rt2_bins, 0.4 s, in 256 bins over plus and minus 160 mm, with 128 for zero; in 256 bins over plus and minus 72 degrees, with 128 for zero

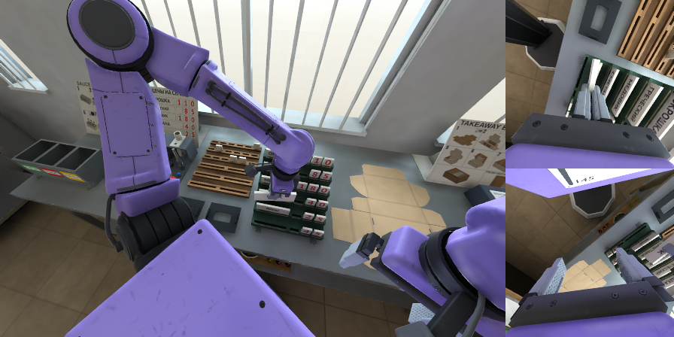R 257 -75 381, 0 0 -100, 0 100 0, 94. L 345 191 233, -6 12 -99, 76 65 3, 7. Base. Head 43 51. Camera 105 53 695, 46 43 -78, 68 -73 0

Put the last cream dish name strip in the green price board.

0 128 128 128 128 128 128 0 121 122 50 128 130 117 255 128 128 128 128 128
